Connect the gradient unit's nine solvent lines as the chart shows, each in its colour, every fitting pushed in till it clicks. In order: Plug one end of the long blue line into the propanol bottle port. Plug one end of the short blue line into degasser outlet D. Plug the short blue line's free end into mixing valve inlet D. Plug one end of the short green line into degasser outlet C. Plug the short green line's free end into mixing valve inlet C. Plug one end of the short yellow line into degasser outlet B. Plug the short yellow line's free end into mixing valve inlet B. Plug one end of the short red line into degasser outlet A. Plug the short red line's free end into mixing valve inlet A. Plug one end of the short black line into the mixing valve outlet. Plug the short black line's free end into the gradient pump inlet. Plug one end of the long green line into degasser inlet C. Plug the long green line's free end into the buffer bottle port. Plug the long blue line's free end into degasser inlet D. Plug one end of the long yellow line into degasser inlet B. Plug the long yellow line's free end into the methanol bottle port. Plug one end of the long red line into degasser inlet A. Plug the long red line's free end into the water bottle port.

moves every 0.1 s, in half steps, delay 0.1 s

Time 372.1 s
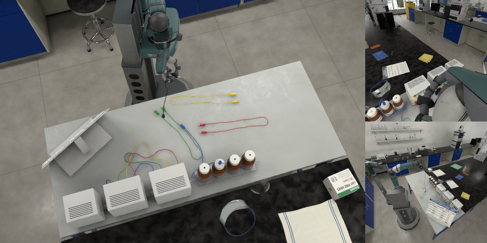C566 R482842456556580478440521423002t518534606i520557608m506546562e456814578

Rt502509496
hold
hold
hold
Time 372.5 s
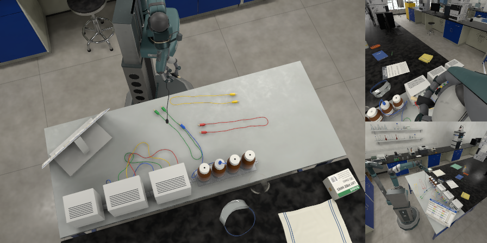C566 R482842456556580478440521423003t518534606i520557608m506546562e456814578

hold
hold
hold
hold
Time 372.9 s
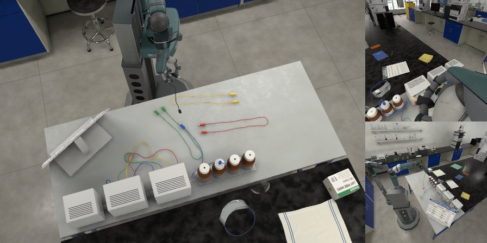C566 R482842456556580478440521423003t518534606i520557608m506546562e456814578

hold
hold
hold
hold
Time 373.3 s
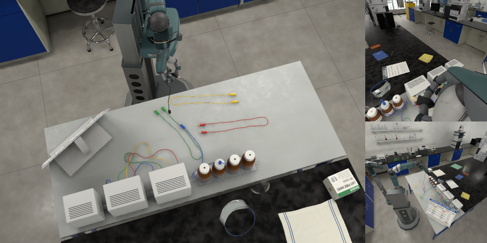C566 R482842456556580478440521423003t518534606i520557608m506546562e456814578

hold
hold
hold
hold
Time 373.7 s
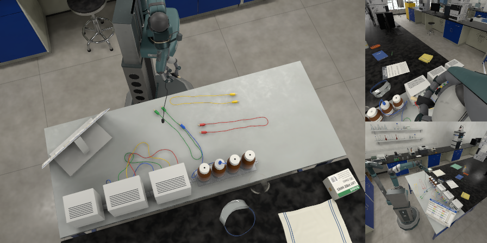C566 R482842456556580478440521423003t518534606i520557608m506546562e456814578

hold
B501500496
B505500487
B509500476
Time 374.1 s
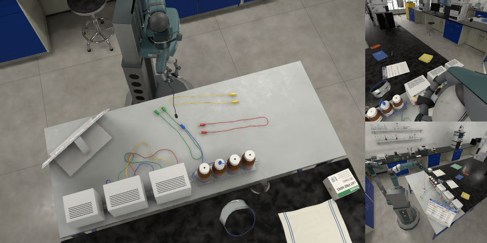C566 R481842455556580478439521424003t518534606i520557608m506546562e457814577

R502500499 B513500466
B517499457
B521499447
B524499440
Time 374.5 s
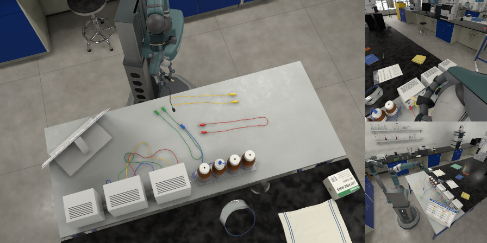C566 R474842451554580472432521430003t518534606i520557608m506546562e462814575

B526499434
R499500499 B527499428
B528498425
R497500500 B528498422
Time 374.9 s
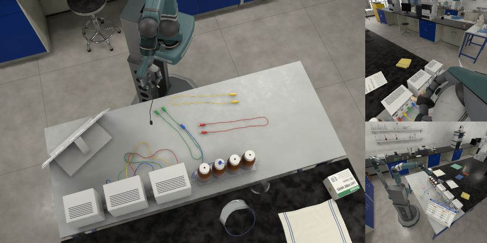C566 R457842444546580461418521448003t518534606i520557608m506546562e475814567

B528498424
B528498427
B526499430
B524499435
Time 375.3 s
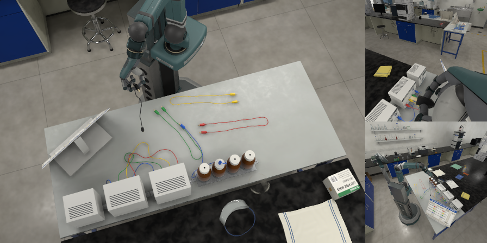C566 R441842442537580452409521465003t518534606i520557608m506546562e482814560

B521499442
R497500501 B518499450
B514500461
R500500500 B510500471
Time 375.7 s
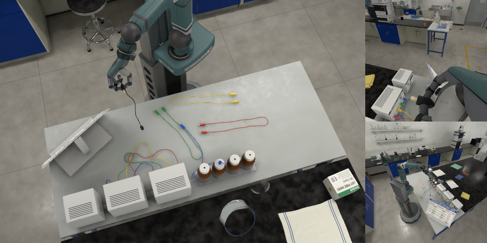C566 R428842442528580447404521482003t518534606i520557608m506546562e488814551

B505500482
hold
R499500502
hold
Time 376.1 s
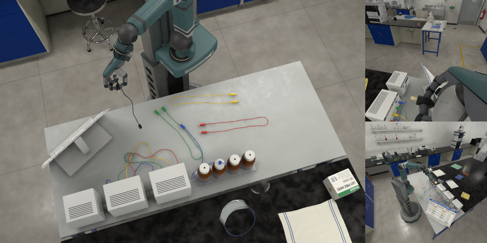C566 R424842442525580445403521487003t518534606i520557608m506546562e490814548

hold
hold
hold
hold
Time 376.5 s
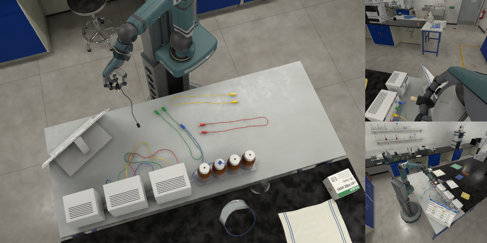C566 R423842443525580445403521487003t518534606i520557608m506546562e490814548

hold
hold
hold
hold
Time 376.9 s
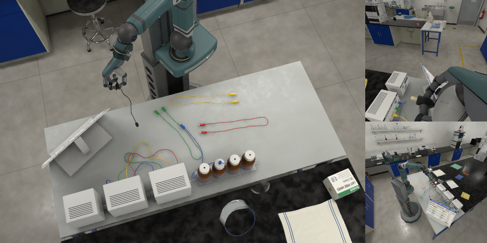C566 R423842443525580445403521487003t518534606i520557608m506546562e490814548

hold
R508506500503498497500
R518512503508498494500
R528520504511496491500
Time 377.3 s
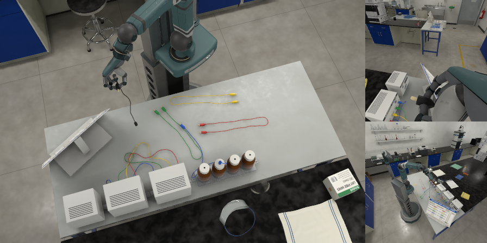C566 R424843443526580446403522487003t518534606i520557608m506546562e490814548

R536524504513496489500
R548534507519494484500
R555542505524494482500
R552554483526492480500t503510495i501489493
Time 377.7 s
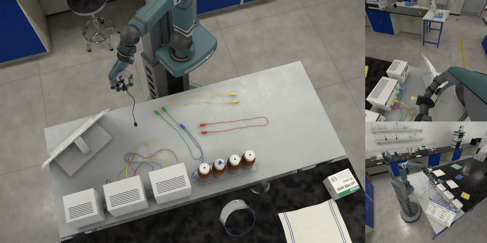C566 R433849445536583457407533487003t518534606i520557608m506546562e489814548

R536560458525490484500t503512494i501487492
R504560433518492488500t503515492i501485490
R473554416510496494500t503517491i501484489
R457550409t503519490i502482488
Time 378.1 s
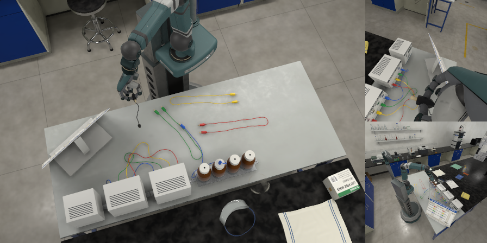C566 R438860438545584471411544487003t519534606i520557608m506546562e483814538

R452552410t503520488i504481486
R453556414i504482487
R452560416
R454564419
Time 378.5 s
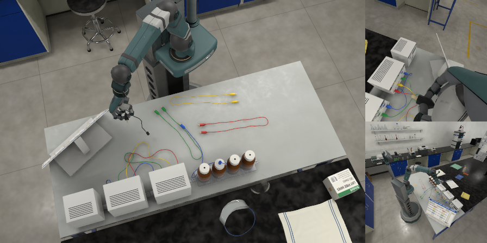C566 R427872418547584473412545488002t519534606i519556607m506546562e470821515

R453568421
R455570421498502501500
R457572424
R456576426
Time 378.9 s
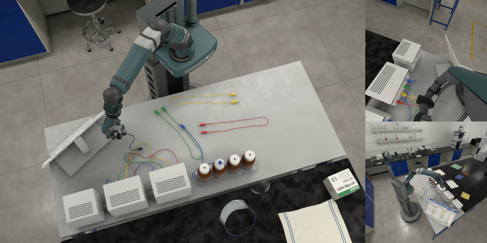C566 R419885403547584473412545488002t519534606i519556607m506546562e463828502

R456578432
R455584444495502503500
R454590463493504502500
R456596486493506504500
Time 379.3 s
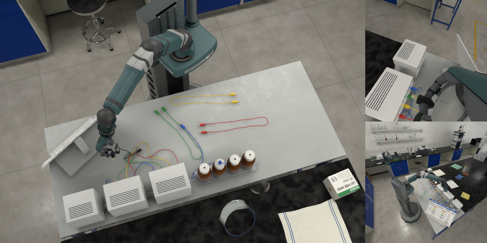C566 R409904388546584472411544488002t519534606i519556607m506546562e454845487

R461602506493506504500
R466606518493506504500
R471608521493506504500
R474608520493504504500
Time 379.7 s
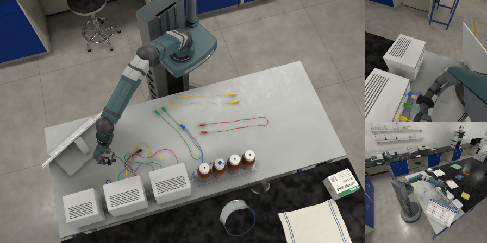C566 R403923388543584467410542490002t519534606i519556607m506546562e451848486

R476610518495504505500
R483610510495502505500t501520489
R488608499495502505500
R497594482495498503500
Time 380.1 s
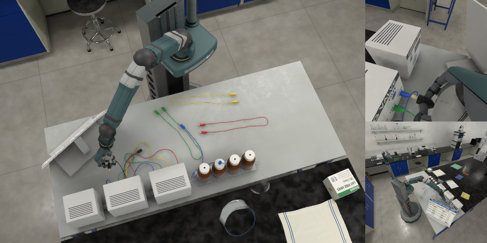C566 R398949391540584462408539490002t519534606i519556607m506546562e446856482

R503572468495496503500
R510540457
R512516458498498499500
R508502471501500498500t502518490i504483488
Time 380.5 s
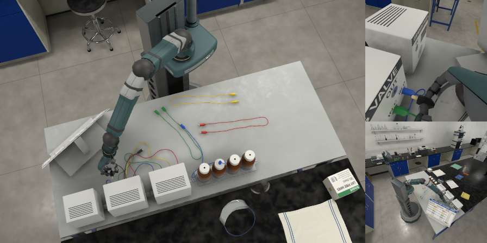C566 R399961385539583461408538487002t518534606i519556607m506546562e445864478

Rt502519489i504482487
Rt501515492i503485490
Rt500511495i502489493m500500499
Rt500508496i502491494
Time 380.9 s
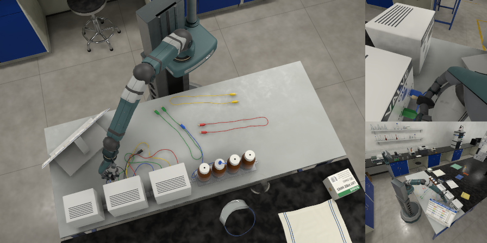C566 R400962381540583462409538487002t518534606i519556607m506546562e446868476

Rt501509496
Rm500500501
hold
hold
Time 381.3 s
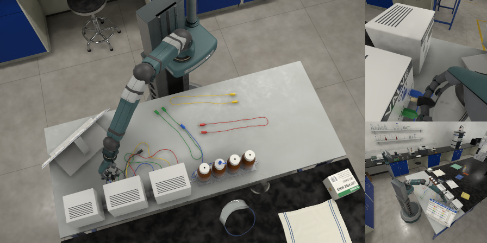C566 R400962381540583461409538487002t516534607i520557607m506546562e446868476

hold
R503504497493512496500
R504508493485524494500
R506508493482530491500
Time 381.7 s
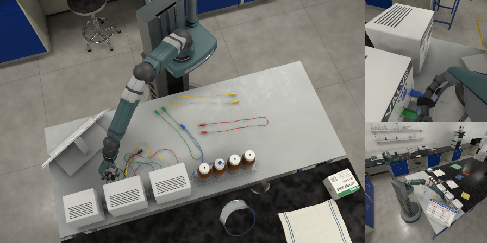C566 R400962381540582459409539490003t516534607i520557607m506546563e446867476

R504506493484528491500
R504504495489518493500
hold
hold
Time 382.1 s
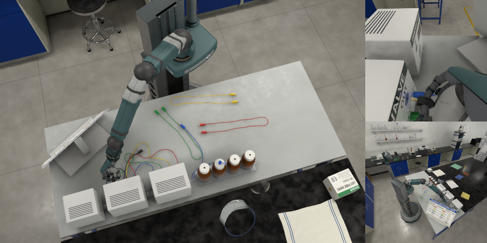C566 R401963379535574443410544502003t516534607i520557607m506546563e447866476

hold
R498496499508492502500
R496492499516482502500t503509495i500491495
R494492498522478502500
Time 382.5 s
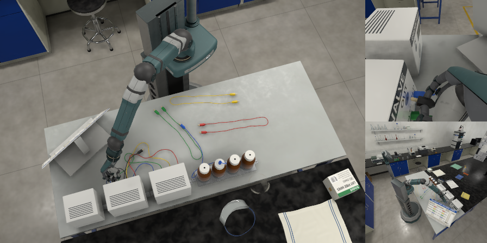C566 R400963379537576447410544500003t517534607i520557607m506546563e446868475

R495492496521478500500
R500494494513486499500
R502498492
R505500491
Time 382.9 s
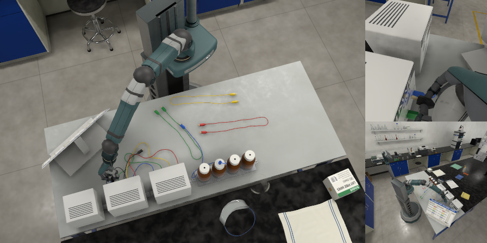C566 R400962379542582461410544494003t518534606i519557607m506546563e445872474

R502500492
R502500494
R501500496500500500500t502512494i502489494
R501500496t502514493i502487493
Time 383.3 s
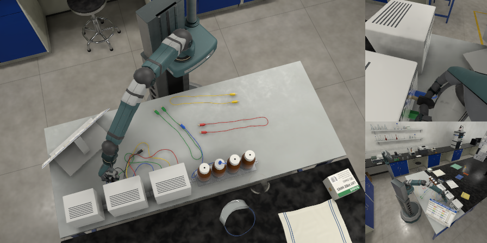C566 R400962378542582461410544494003t518534606i519557607m506546563e445873474

Rt503516492i503486492
R501498498t503518489i503483489
R501498504t504520488i502481487
R497500512500502500500
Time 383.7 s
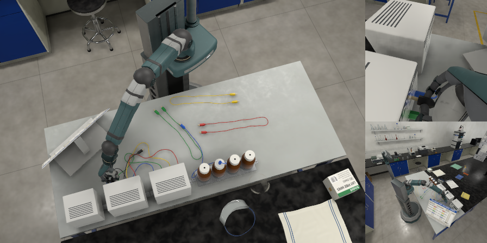C566 R400962378543582461410544494002t517534606i519557607m506546563e445873474

R497500512t503518490i503483489
Rt502514492i502486492m500500499
R499498502t502510495i502490495
Rt502509496i501491496
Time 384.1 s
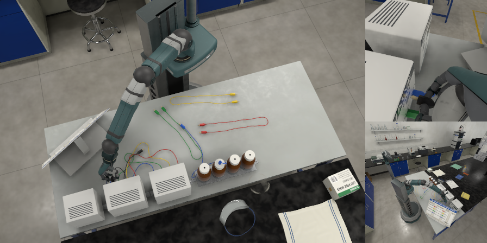C566 R400962379542582461410544495002t518534606i520557607m506546562e445871474

Ri500491495
hold
hold
R501500498499492504500
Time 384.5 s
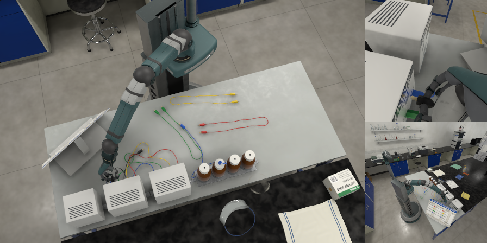C566 R400962379542582461410544495003t518534607i520557608m507546562e445871474

R501500498497484510500
R502500494
R502500492499496502500
R503502490
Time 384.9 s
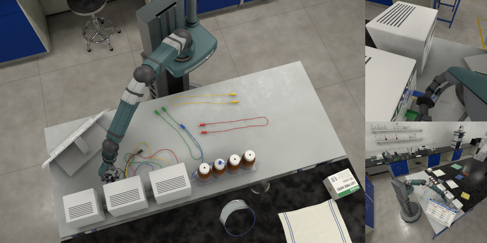C566 R400962379541583463409540488003t518534607i520557608m507546562e445871474

R504500493
R504500495
Rt502511495i500490494m500499501
Rt502513493i501488492
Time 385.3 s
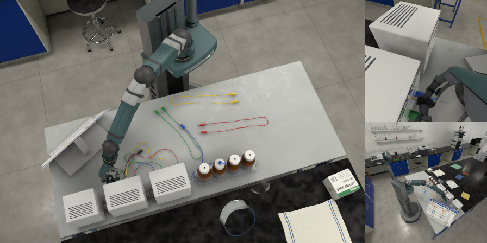C566 R400962378542583463409540488003t518534606i520557608m507546562e446872474

Rt503515492i503486492m500500501
R498500499t503517491i503485491
Rt504520489i504482489
R502500494500498500500t504520488i504482488
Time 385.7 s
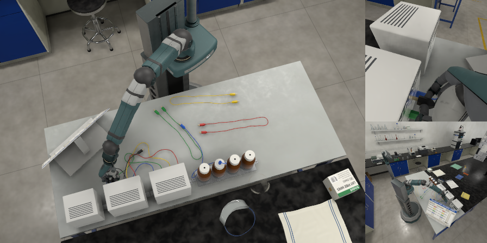C566 R400962377542583463409540488002t517534606i519556607m507545563e446873474

R503500488499496502500
R504500487500498500500
R504500487502502499500
R505500489503502497500
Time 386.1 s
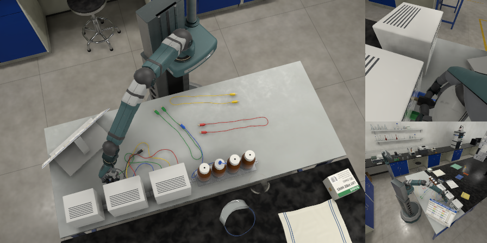C566 R401962376542583464409540487002t517534606i519556607m507545563e446875473

R505498489503502497500
R506498487503504497500
R504500485503504497500
R507500483
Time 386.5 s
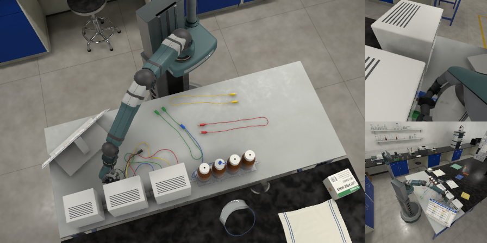C566 R401962376543583464410543490001t516535605i519557607m507545563e446876472

R507498483
R506498487t504519489
R506498487500498500500
R506498487
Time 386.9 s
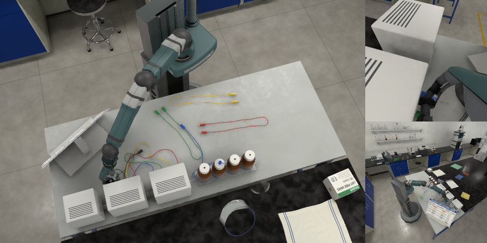C566 R402962374544582464411544491001t515535605i519557607m507545563e446878472

R504500486
hold
hold
R501500496500500500500
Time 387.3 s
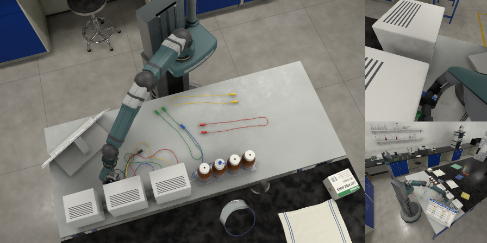C566 R402962374544582464411544491000t514536605i519557607m507545563e446879471

R500500500
R499500502
hold
hold
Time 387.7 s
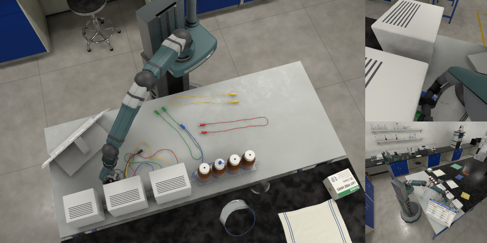C566 R402962374544582464410544492001t515536605i519557607m507545563e446877472

Rt504514492i503485491
Rt501505498i501494498
Rt500499500i500501500
R501500498t500496502i500502500
Rt500495501i500504499
